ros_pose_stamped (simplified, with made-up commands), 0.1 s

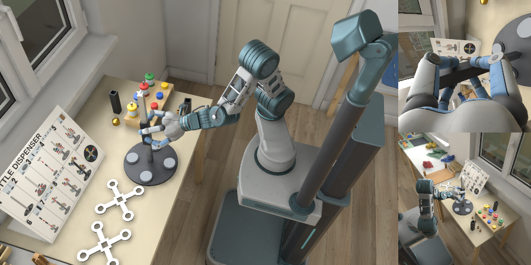R 548 65 219, 88 14 -45, -42 67 -62, 40, tips 0 -29 156, 30 0 156, 0 29 156, -30 0 156. Base. Camera 136 819 1281, 16 -60 -78, -96 -29 2
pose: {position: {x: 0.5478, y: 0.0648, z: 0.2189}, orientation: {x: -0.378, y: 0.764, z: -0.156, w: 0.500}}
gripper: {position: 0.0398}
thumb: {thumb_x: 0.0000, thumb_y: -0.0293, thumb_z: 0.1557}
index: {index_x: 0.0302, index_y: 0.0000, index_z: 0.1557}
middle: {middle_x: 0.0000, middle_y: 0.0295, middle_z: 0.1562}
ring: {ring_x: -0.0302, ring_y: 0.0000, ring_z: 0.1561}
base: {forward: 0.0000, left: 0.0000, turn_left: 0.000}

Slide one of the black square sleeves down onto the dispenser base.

pose: {position: {x: 0.5469, y: 0.0653, z: 0.1628}, orientation: {x: -0.378, y: 0.764, z: -0.156, w: 0.499}}
gripper: {position: 0.0252}
thumb: {thumb_x: 0.0000, thumb_y: -0.0083, thumb_z: 0.1467}
index: {index_x: -0.0048, index_y: -0.0010, index_z: 0.1357}
middle: {middle_x: 0.0000, middle_y: -0.0045, middle_z: 0.1359}
ring: {ring_x: 0.0057, ring_y: -0.0010, ring_z: 0.1351}
